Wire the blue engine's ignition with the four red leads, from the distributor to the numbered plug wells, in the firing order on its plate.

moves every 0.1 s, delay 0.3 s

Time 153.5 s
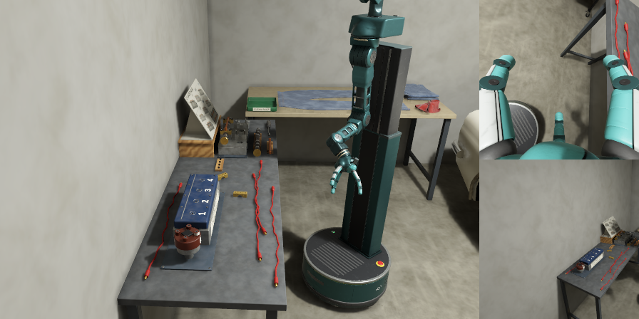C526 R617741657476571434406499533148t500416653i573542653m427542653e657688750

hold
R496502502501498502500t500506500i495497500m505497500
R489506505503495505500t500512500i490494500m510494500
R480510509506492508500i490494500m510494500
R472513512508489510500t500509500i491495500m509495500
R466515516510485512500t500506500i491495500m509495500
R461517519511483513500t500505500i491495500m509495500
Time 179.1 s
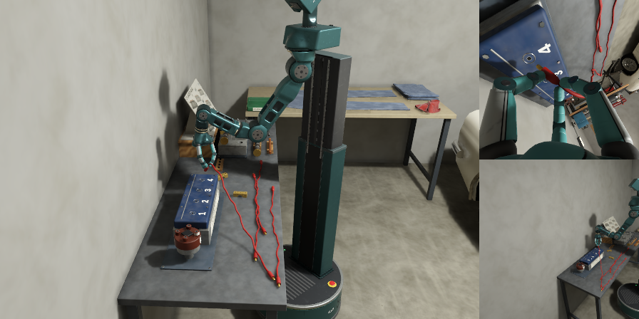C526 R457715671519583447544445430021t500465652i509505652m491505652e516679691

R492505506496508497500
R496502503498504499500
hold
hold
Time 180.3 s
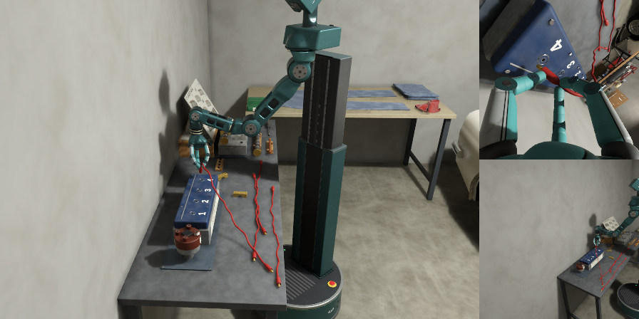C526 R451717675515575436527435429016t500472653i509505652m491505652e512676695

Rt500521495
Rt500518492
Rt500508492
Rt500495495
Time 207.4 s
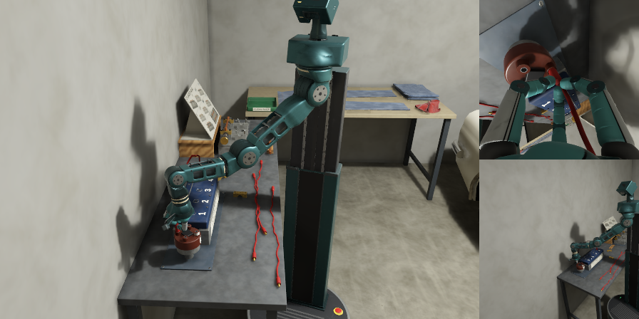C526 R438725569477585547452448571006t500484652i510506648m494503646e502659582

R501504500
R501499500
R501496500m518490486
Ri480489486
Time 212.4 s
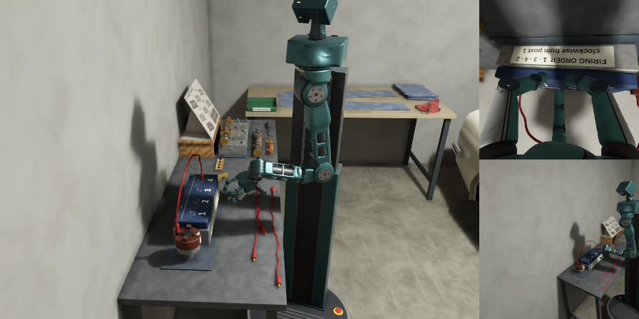C526 R488731631435573523447478418029t500470652i517510652m483510652e581692614

R506509521506497490500
R504506514505498493500
R502503507503499496500
hold
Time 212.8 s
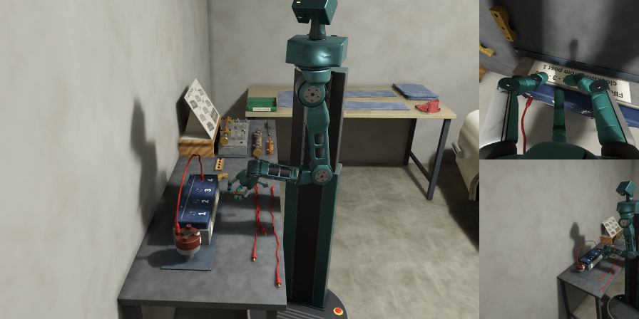C526 R493738645450582527453501412029t500470652i517510652m483510652e579692610

R500500500
hold
hold
B494500500
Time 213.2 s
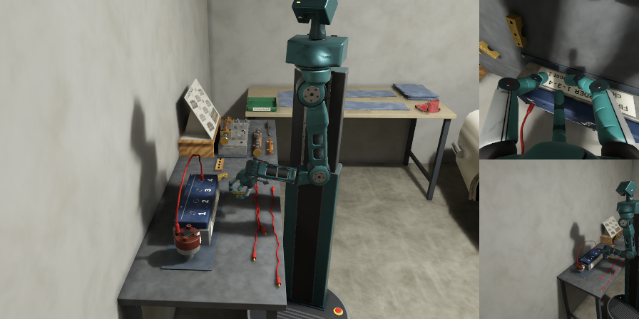C526 R494739649456585530455508411029t500470652i517510652m483510652e578693610

B484500500
B472500500
B462500500
B451500499
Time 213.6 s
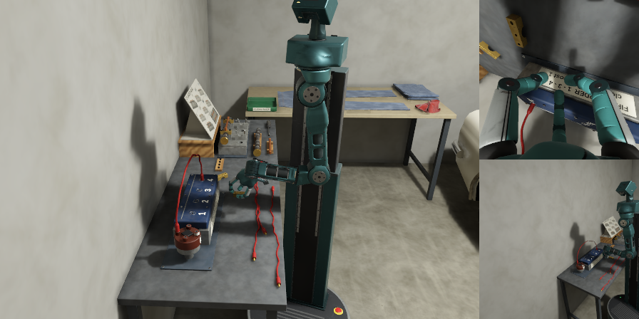C526 R494739650456584530455508411029t500470652i517510652m483510652e578693610

B443500499
R501500502 B436500499
B432500500
B430500500
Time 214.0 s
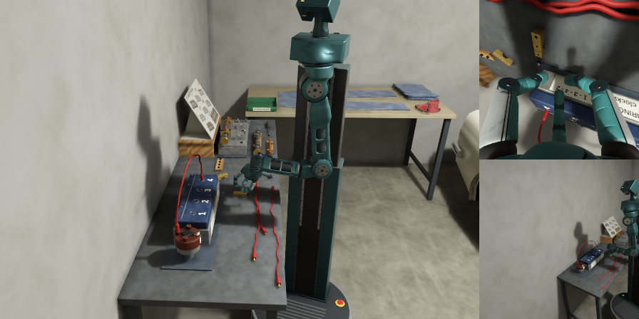C526 R501739665456584530455508411029t500470652i517510652m483510652e583693624

B429500500
B431500499
B434500499
B439500499
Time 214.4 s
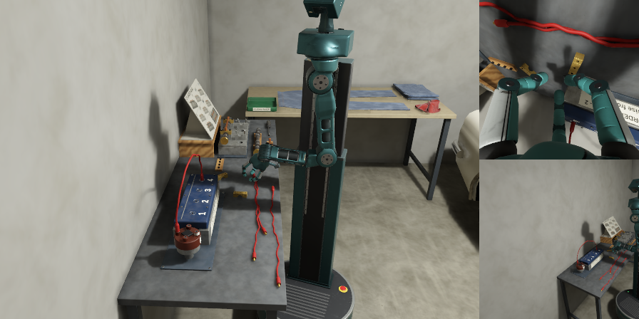C526 R511739692456584530455508411029t500470652i517510652m483510652e593693649

B447500500
B456500500
B466500500
B477500500
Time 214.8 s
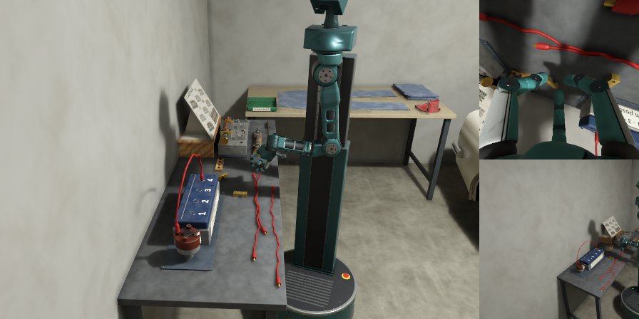C526 R521739717456585530455508411029t500470652i517510652m483510652e603693674

B489500500
hold
hold
hold
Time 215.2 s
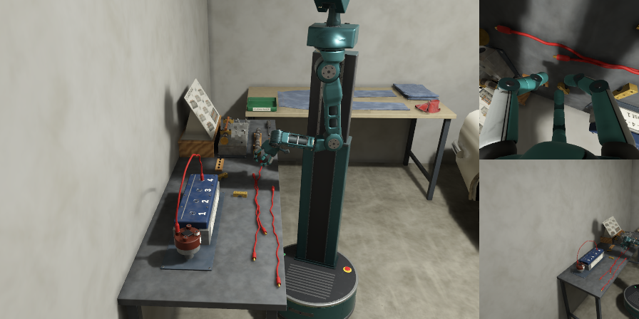C526 R525739729456585530455508411029t500470652i517510652m483510652e608693688

hold
hold
R500503510502499496500
R499507518504497492500
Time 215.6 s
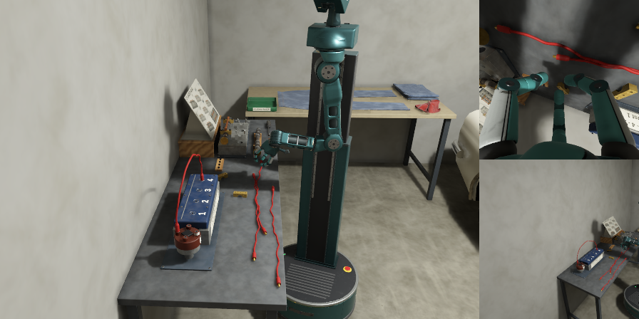C526 R525739728456584530455508411029t500470652i517510652m483510652e608693689

R498510528507495488500
R498512535508494485500
R499514543509493481500
R500514547509492479500
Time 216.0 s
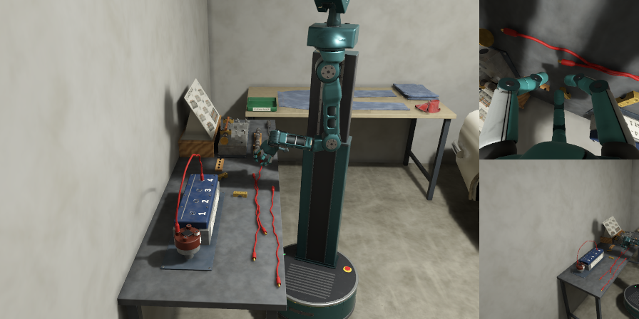C526 R525742735463587532460516410029t500470652i517510652m483510652e604693688

R500514547509492479500
R501513544509492481500
R501512538507492483500
R502512532505493486500
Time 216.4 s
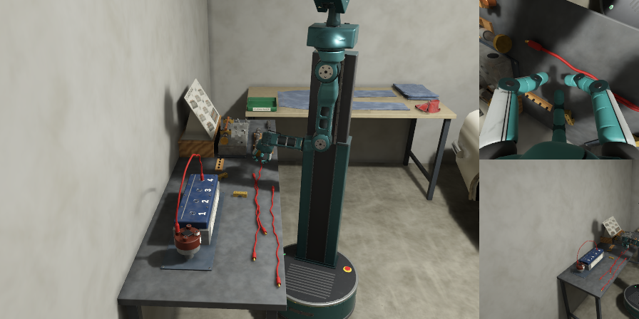C526 R526747751482590538475533409029t500470652i517510652m483510652e596694690

R501511523503495490500
R502510516502497493500
R501506508501498496500
R500502503
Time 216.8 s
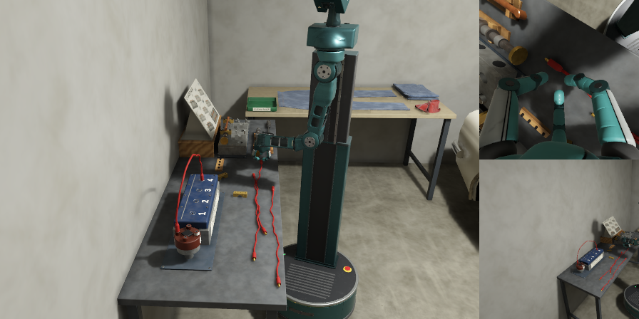C526 R528752766498590544493544410029t500470652i517510652m483510652e586693695

hold
hold
hold
R500510498501501501500
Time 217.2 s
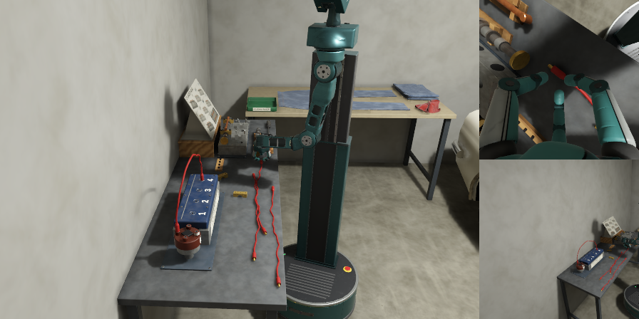C526 R528754769502589545498545411029t500470652i517510652m483510652e583692697

R499519498
R499522500
R498518502
R500513503
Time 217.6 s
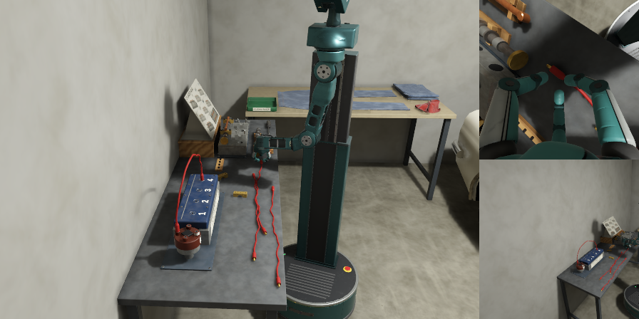C526 R528757769501589546496546411029t500470652i517510652m483510652e582692697

R500508502
R501505501500500500500
Ri503502501m498501501
Ri505503502m496502502
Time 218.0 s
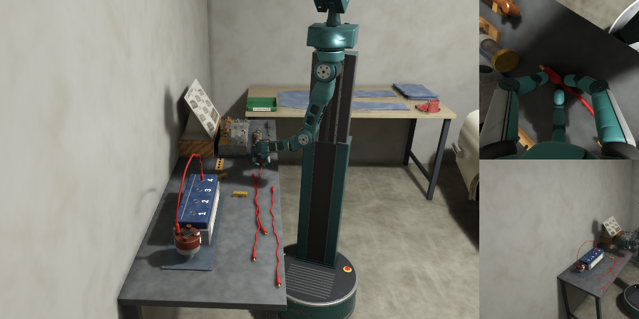C526 R528763770501589546496546411028t500470652i516509652m484509652e579692699

Ri506504503m495503503
R501504500i493496502m508496501
Ri482489491m519489491
Rm518490490
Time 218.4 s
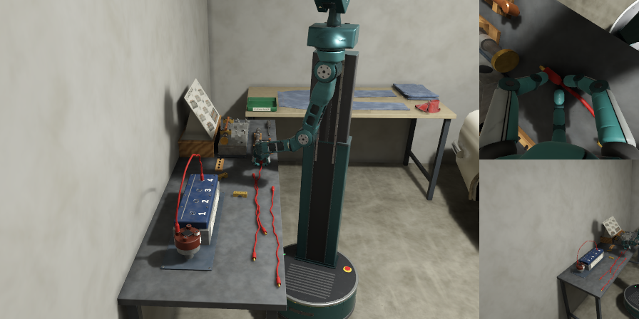C526 R528763770501589546496546411027t500470652i516509651m484509652e578692699

Ri490494493m510494493
Ri492494495m508494495
Ri493493496m508493496
Ri493493497m507493497
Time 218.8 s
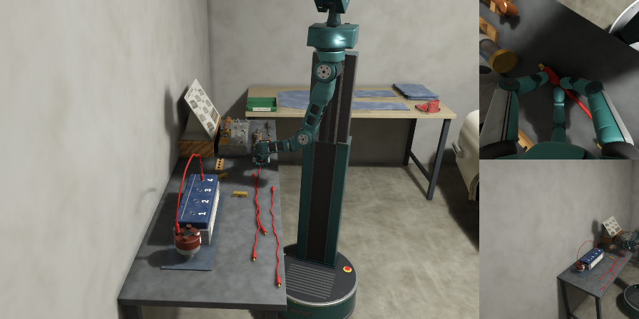C526 R528764770501589546496546411017t500470652i509505650m491505650e578692699

hold
hold
hold
Ri490494494m510494494
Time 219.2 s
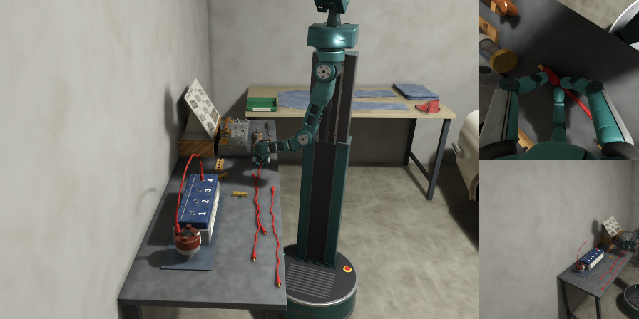C526 R528764770501589546496546411017t500471652i510505651m491505651e578692699

Ri482489486m518490486
hold
Rm518490487
Ri483490488m517490488
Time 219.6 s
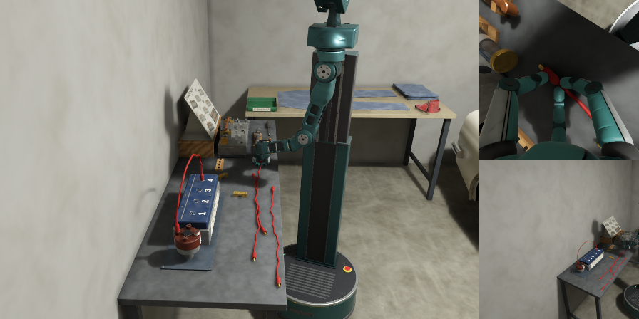C526 R528764770501589546496546411017t500471652i509505651m491505651e578692699

hold
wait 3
R500490499501500500500
R500477498503500500500
R499463498505500500500
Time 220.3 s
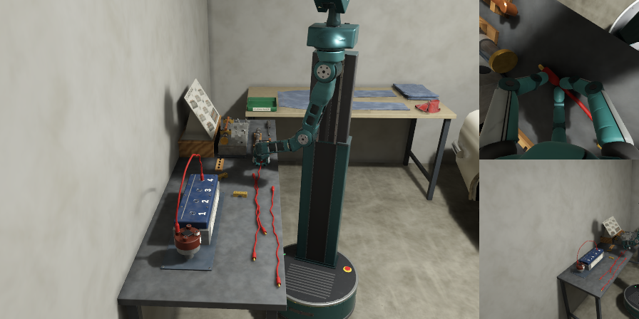C526 R528764770501589546496546411017t500471652i509505650m491505650e578692699

R499454498507500500500
R498445498510500500500
R498441500512500500500
R497439503514500500500
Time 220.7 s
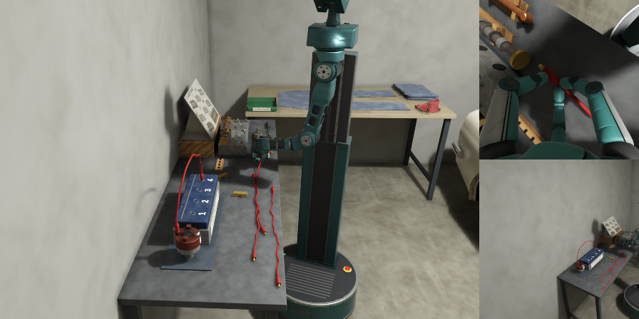C526 R527751769501586552497552414017t500471652i509505650m491505650e583693696

R498439506514501499500
R498439508515501499500
R498440510515501500500
R499440511515501500500
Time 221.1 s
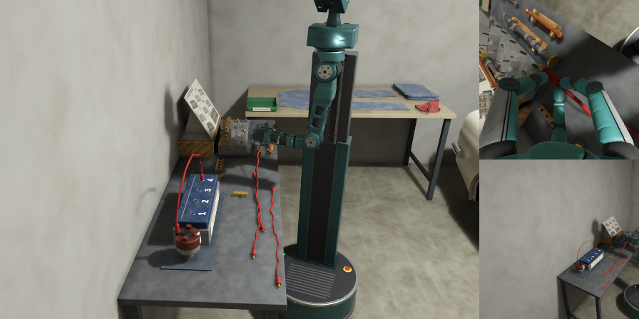C526 R527729770502576565497565424017t500471652i509505650m491505650e586693694

R499440512514501500500
R500440512514501501500
R500440511514501501500
R499439507514501502500
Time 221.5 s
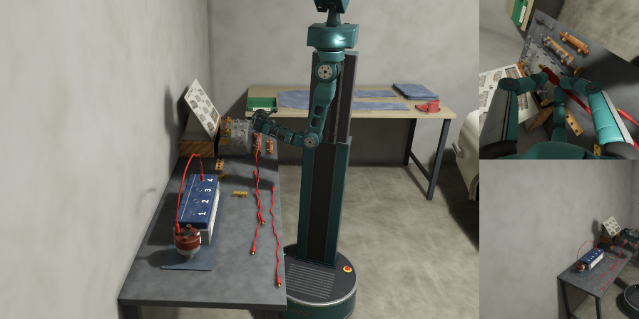C526 R526704774503562579497579438017t500471652i509505650m491505650e585693694

R497440502514501502500
R493442491512499502500
R489447478509497501500t500501500
R484454465506495500500
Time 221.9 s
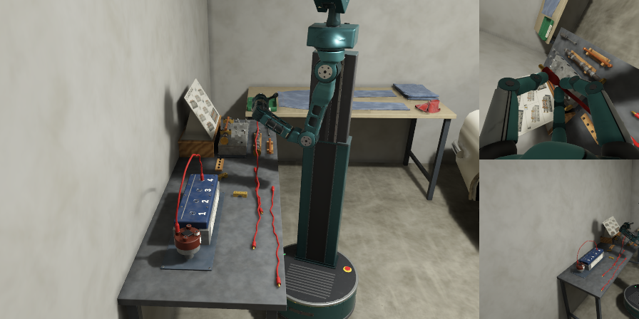C526 R526678778504546589495589454017t500471652i509505650m491505650e581692696

R481462456503494498500t500502500
R480468450501493498500
R480470448500492498500t500502499
R481471447499492498500t500501499
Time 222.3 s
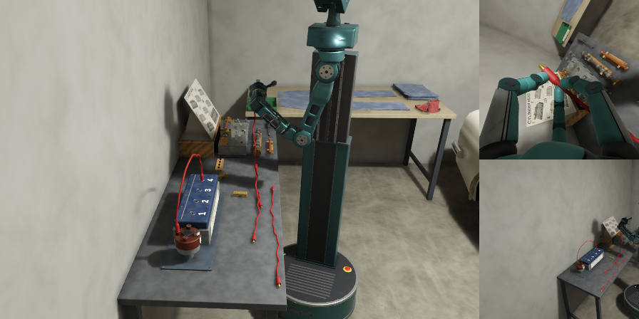C526 R520657769499535594497594465016t500471652i509505650m491505650e574691696

R481472448499492499500
R482472448499491500500t500499499
R483471447498491500500t500498500
R484470447498491499500
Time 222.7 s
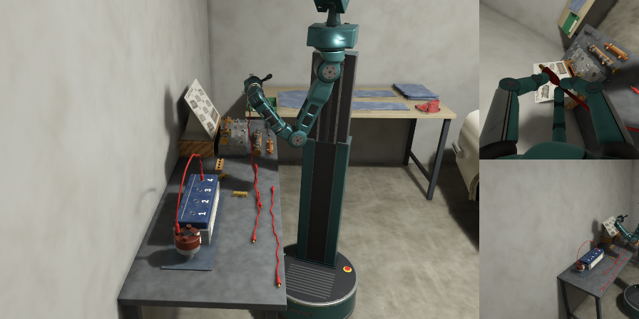C526 R511645748490536593503593465016t500472652i509505650m491505650e565688690

R485470447498491499500t500499501
R486470447498490499500
R487470447497490499500
R488469447497489500500
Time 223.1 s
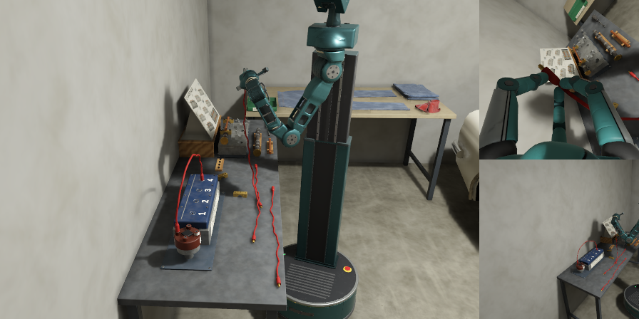C526 R503633726479538590508593463017t500471652i509505650m491505650e555683680

R489468447497489500500t500501500
R490468447497489500500t500502500
R491468447497489500500t500503500
R492467448496488501500t500503500
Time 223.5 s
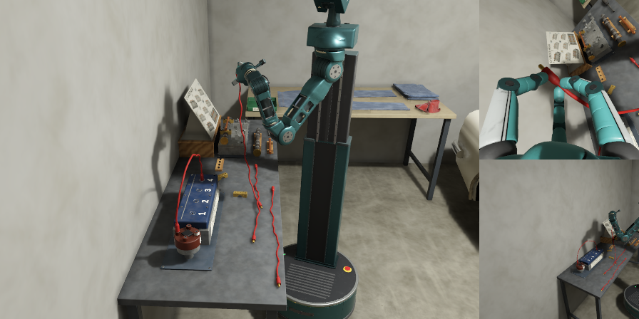C526 R497621704466541585514591462017t500471652i509505650m491505650e546673665

R492467449494487503500
R493468452493488505500t500501500
R495470456492489506500t500499500
R497474463492490507500t500497499
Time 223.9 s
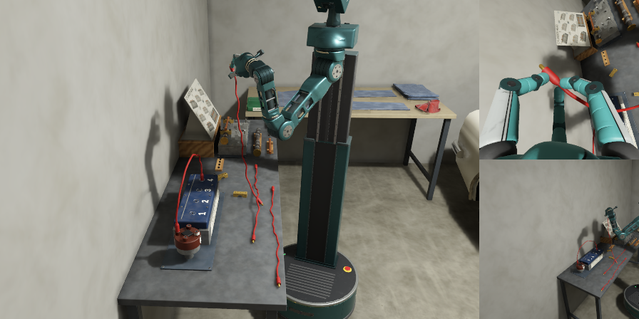C526 R492607683453545576520589460015t500473652i509505650m491505650e542661649

R497478469492491507500t500496499
R498484478494493505500t500495499
R498489485495495504500t500497500
R499494492t500500501
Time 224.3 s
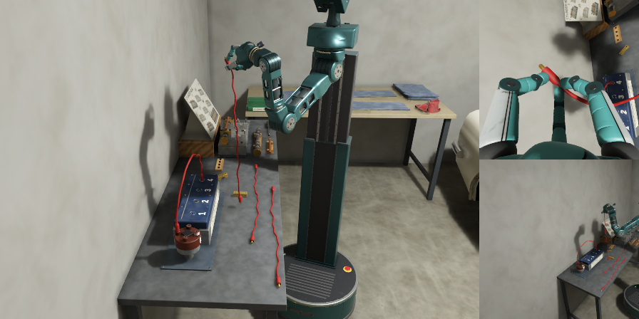C526 R489596665439547563518587454016t500471652i509505650m491505650e542648636

Rt500502501
hold
Rt500503500
Rt500505500
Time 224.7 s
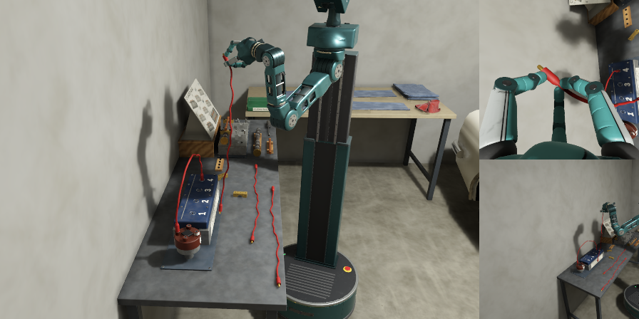C526 R488592659433547557517585450018t500468652i509505650m491505650e543643632

Rt500506500
Rt500506499
Rt500503499
Rt500500499
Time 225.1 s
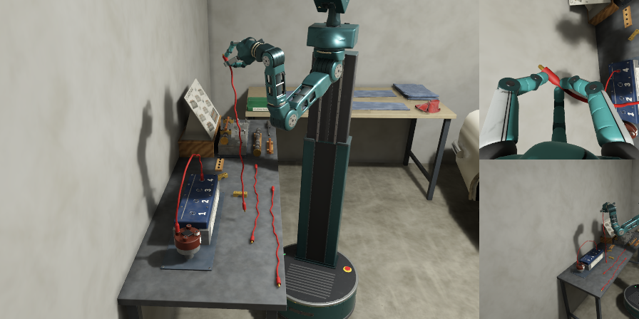C526 R488592659433547557517585450016t500472653i509505650m491505650e543643632

Rt500496499
Rt500494499
Rt500492500
Rt500493501
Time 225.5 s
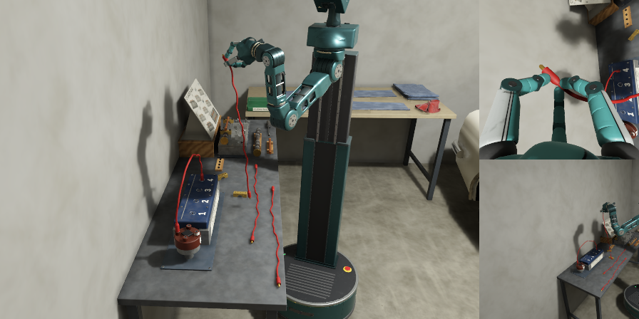C526 R488592659433547557517585450014t500474652i509505650m491505650e543643632

Rt500499501
Rt500503501
hold
Rt500503500
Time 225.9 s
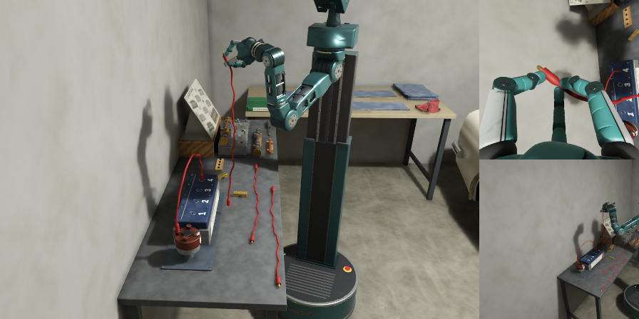C526 R488592659433547557517585450020t500466652i509505650m491505650e543643632

Rt500504500
Rt500506499
Rt500507499
hold
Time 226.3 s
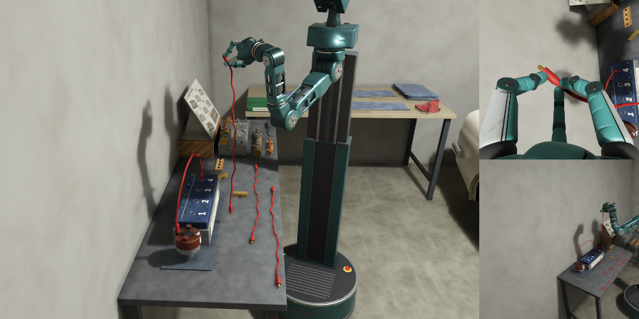C526 R488592659433547557517585450018t500469653i509505650m491505650e543643632

Rt500503499
Rt500498500
Rt500495500
Rt500491501
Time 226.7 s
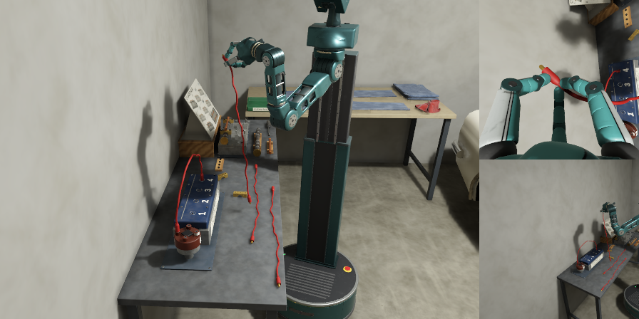C526 R488592659433547557517585450014t500475652i509505650m491505650e543643632

Rt500490501
hold
Rt500499500
Rt500504500
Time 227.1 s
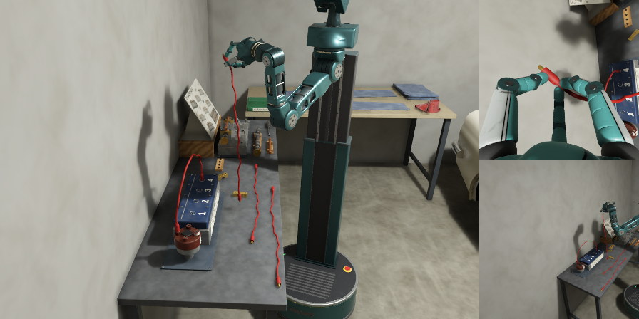C526 R488592659433547557517585450018t500469652i509505650m491505650e543643632

Rt500506500
hold
Rt500504500
Rt500505499
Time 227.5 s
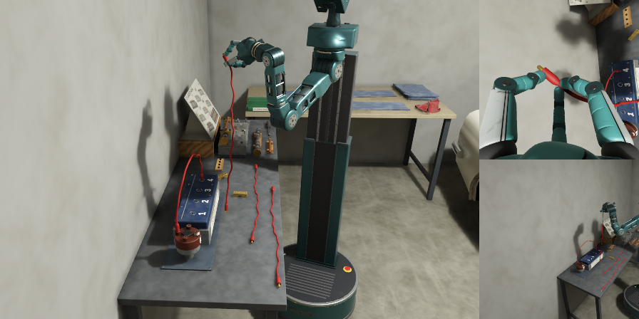C526 R488592659433547557517585450019t500467653i509505650m491505650e543643632

Rt500506499
hold
Rt500503499
Rt500500499
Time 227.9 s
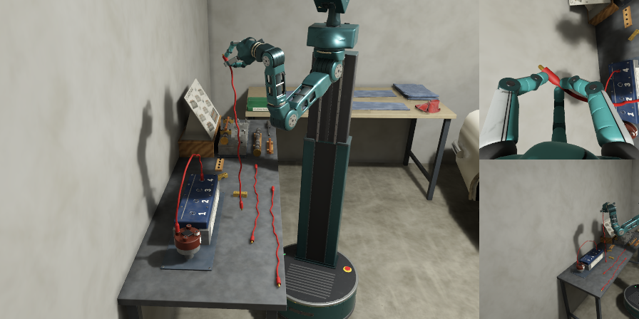C526 R488592659433547557517585450016t500472652i509505650m491505650e543643632

Rt500497500
Rt500494500
Rt500492501
Rt500493501
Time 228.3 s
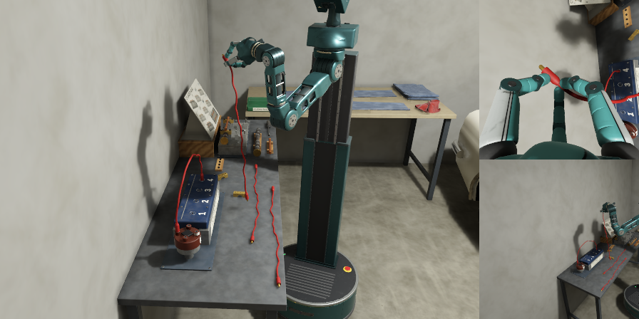C526 R488592659433547557517585450014t500474651i509505650m491505650e543643632

Rt500497501
Rt500502500
Rt500504500
Rt500504500
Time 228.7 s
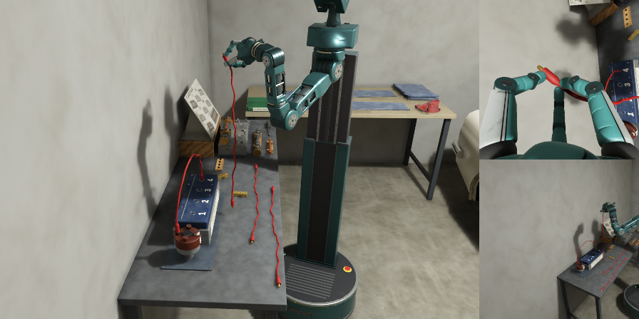C526 R488592659433547557517585450020t500466652i509505650m491505650e543643632

Rt500503500
Rt500505500
Rt500506499
Rt500506499
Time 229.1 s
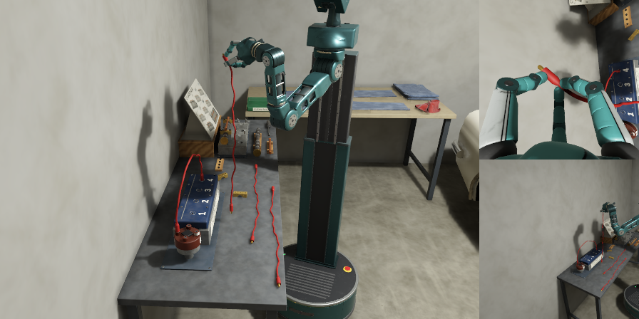C526 R488592659433547557517585450018t500469653i509505650m491505650e543643632

hold
Rt500501499
Rt500497499
Rt500494499
